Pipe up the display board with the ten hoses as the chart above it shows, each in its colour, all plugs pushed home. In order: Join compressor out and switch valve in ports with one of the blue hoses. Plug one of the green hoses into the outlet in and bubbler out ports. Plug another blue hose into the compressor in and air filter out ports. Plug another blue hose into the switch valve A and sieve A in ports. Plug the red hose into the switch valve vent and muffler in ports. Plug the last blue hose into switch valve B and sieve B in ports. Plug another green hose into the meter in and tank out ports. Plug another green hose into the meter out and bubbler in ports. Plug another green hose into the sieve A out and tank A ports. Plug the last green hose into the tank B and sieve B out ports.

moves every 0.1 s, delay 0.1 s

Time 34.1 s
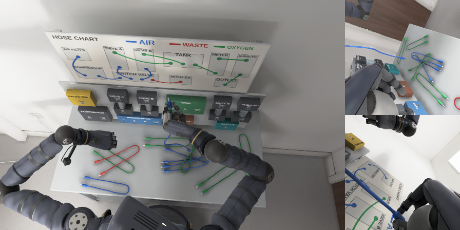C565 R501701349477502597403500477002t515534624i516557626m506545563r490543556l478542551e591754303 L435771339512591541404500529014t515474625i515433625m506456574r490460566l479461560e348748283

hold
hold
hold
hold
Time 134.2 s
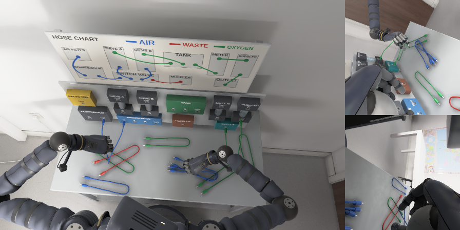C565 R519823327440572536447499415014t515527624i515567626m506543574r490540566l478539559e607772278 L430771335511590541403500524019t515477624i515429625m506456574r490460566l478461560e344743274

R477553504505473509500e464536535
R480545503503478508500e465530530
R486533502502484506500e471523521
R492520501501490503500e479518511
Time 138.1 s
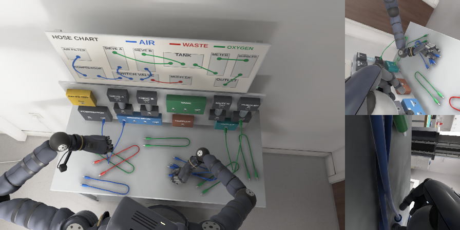C565 R504861321420560505494500400014t515526624i515567625m506543574r490540566l478539559e582803284 L430771335511590541403500524019t515477624i515429625m506456574r490460566l478461560e344743273

R497500504500491501500t501506499i501496500m500500499r500500499l501500499e454542481
R500501500t501512497i501490498m500500497r500500497l501500497e453538479
R502502498499499499500t500498500i500501500m500500499r500500499l501500500e471522485
Rm500500502r500500501l500500501
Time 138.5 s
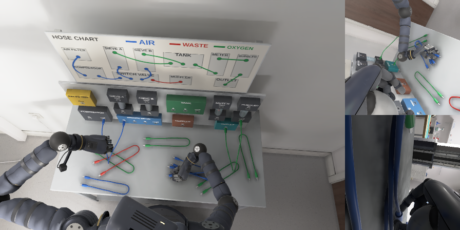C565 R503861322419559498503500400005t515533623i516562624m506543572r490540564l479539558e566817277 L430771335511590541403501524019t515477624i515429625m506456574r490460566l478461560e344743274

Rt500492502i499507502
Rt500495501
Rt501504501i500498501
R500502499500502500500t501506500i501495500
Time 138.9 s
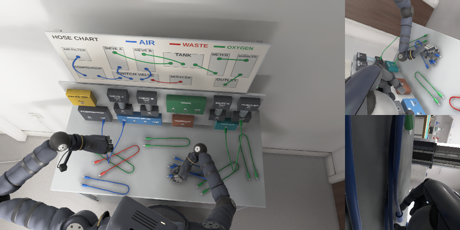C565 R504861322420560498503500400015t514525624i515567625m506543574r490540566l479539559e565817276 L430771335511590541403500524019t515477624i515429625m506456574r490460566l478461560e344743274

Rt501507500i501494500e505499498
Rt501506500i501493500
Rt501505500i501493500
R499503501t500505500i501491499
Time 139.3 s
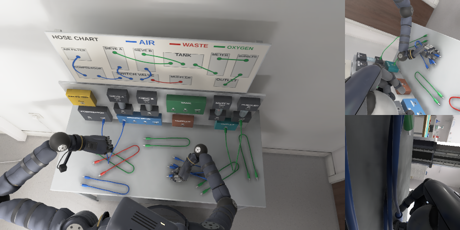C565 R504861321419559499501500400005t514534625i515564627m506543574r490540566l479539559e567817276 L430771335511590541403500524019t515477624i515429625m506456574r490460566l478461560e344743274

Rt501506500i502489499
Rt501506500i502489499
R500502500500502499500t501509497i502486496m500500499
R500499500500503499500t503520491i505476489m500500497r500500497l500500498e506499497
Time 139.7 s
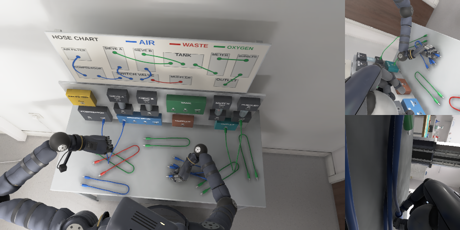C565 R504861321419559499501500400001t514536626i515561628m506543574r490540566l479539559e567817276 L430771335511590541403500524019t515477624i515429625m506456574r490460566l478461560e344743274

R499494500500505499500t504530485i507466483e510497495
R500487500501509498500t504530485i505466482m500500497r500500497l501500497
R500477499501513498500t506528486i502468483m500500497r500500497
R500466498500517498500t508522491i503474488m500500497r500500497l501501498
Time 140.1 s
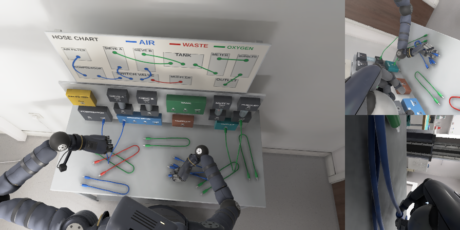C565 R503857322421561507491500400000t511538624i516559626m506543571r490540562l479539556e570816274 L430772335511590541403501524019t515477624i515429625m506456574r490460566l478461560e344743273

R499457496499520499500t509525489i505472487m500500497r500500497l500500498
R499449497500522500500t508529487i505470486m500500497r500500497l500500498
R498442501500521501500t507531485i505468484m500500497l500500498
R497438504500519502500m500500497r500501498l500501498
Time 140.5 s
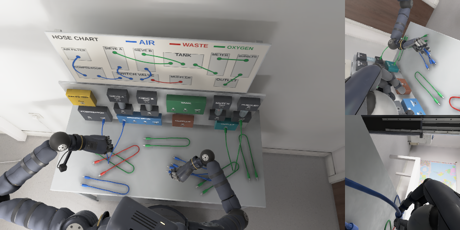C565 R503834322429563533458500409000t514537624i516559626m506544566r491540559l479540553e579815262 L430771335511590541403501524019t515477624i515429625m506456574r490460566l478461560e344743274

R496435508501517504500m500500497l500501498
R495433511502514506500t507530486m500501498r499501499
R495433513503512507500
R495433513504510508500t507530486m500501499r500501499l500501499
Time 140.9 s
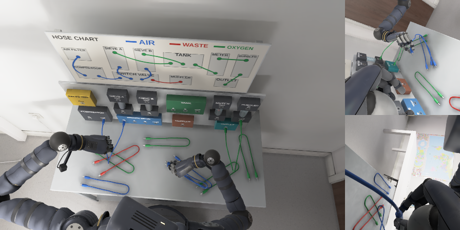C565 R502809326434558547441499419000t514537624i516559626m507544564r490541557l479541551e581813264 L430771335511590541403501524019t515477624i515429625m506456574r490460566l478461560e344743274

R495432513505508508500e495493529
R496432514506507508500
R496433515506508508500r499502499
R496433514507509508500
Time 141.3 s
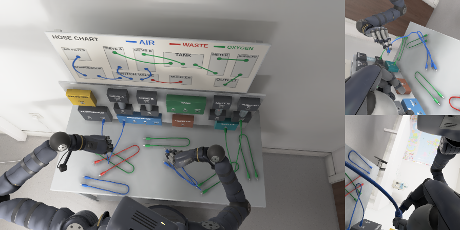C565 R500779332435547560431497427000t517536624i516558626m507545563r490542556l478542551e580810276 L430771335511590541403500524019t515477624i515429625m506456574r490460566l478461560e344743274

R496434514508510507500
R495434515508513506500
R494434515508514505500e492468540
R494434515509515505500e490464539
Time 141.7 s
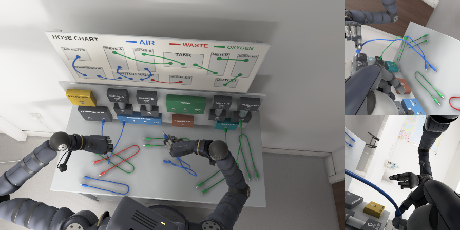C565 R498750339443534575420498440000t517536624i516558626m507545563r490543556l478542551e578799292 L430771335511590541403500524019t515477624i515429625m506456574r490460566l478461560e344743274

R494435515511515505500e490461536
R493435514512515505500t503531485i506469484e489458534
R493437514512514505500e488457530
R493444512512513505500e487461524
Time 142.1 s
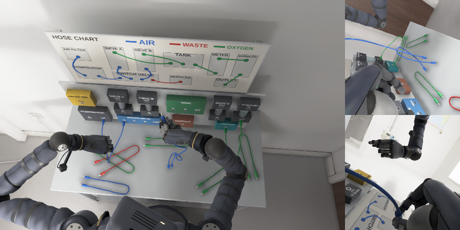C565 R496718347461515591408500461000t517537624i516559626m507545563r490543556l478542551e572777312 L430772335511590541403500524019t515477624i515429625m506456574r490460566l478461560e344743274

R495454510510511503500e488468518
R497467507508507502500t503530486
R498480504505504501500t502526489i505473487
R500492502t501522491i504476490
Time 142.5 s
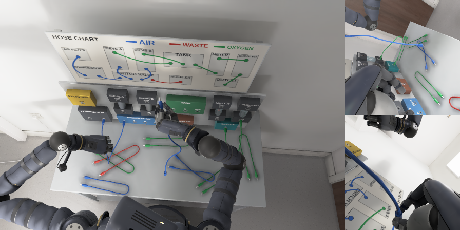C565 R494702350472503596404500472000t517537624i516559626m507545563r490543556l478542551e568766317 L430771335511590541403501524019t515477624i515429625m506456574r490460566l478461560e344743274

R500498501t500515495i503484494m500500499
R500500500
hold
hold
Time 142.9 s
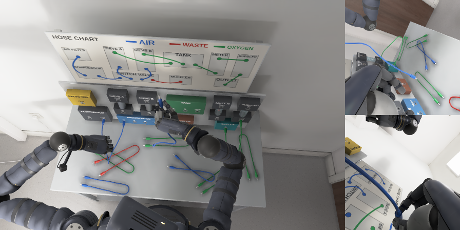C565 R494702350472503596404500472001t516536624i517559626m507545562r490543556l478542551e568765318 L430771335511590541403500524019t515477624i515429625m506456574r490460566l478461560e344743273

hold
hold
hold
hold
